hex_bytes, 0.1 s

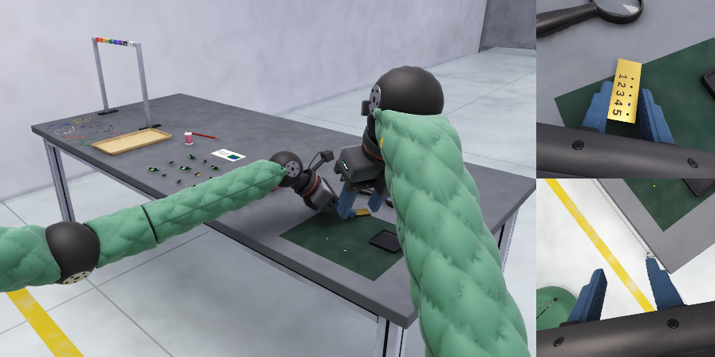R 138 328 622, -15 91 39, 94 0 35, 46. L 193 534 995, 78 61 13, 16 0 -99, 30. Camera 550, -1 41 91, 100 2 0

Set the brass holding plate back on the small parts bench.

7FF80080080080080095780080180180080080095D
